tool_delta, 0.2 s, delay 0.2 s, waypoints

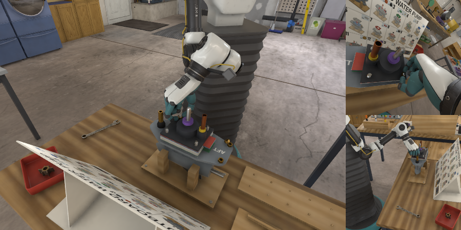R 24 371 463, 0 100 0, -88 0 -47, 5, tips 17 31 106, 18 60 108, 7 43 72, -10 40 64, -21 39 58. Base. Camera 562, 1 61 79, 100 -1 0

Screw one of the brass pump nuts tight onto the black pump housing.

R499502500500500447501t500500499i500502499m500500501r500500501l501500501 B500500500
